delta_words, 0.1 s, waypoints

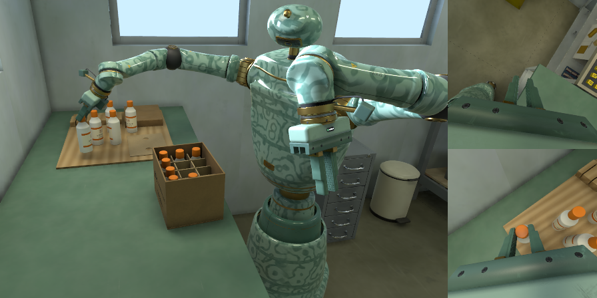R -499 440 1167, -61 79 10, 16 0 99, 25. L 202 323 536, 20 94 -29, -84 1 -54, 16. Base. Camera 617, 2 43 90, 100 -4 0

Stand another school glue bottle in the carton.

R right 30 up 33 near 22 tipaway 0 close 25 L right 1 B500500500
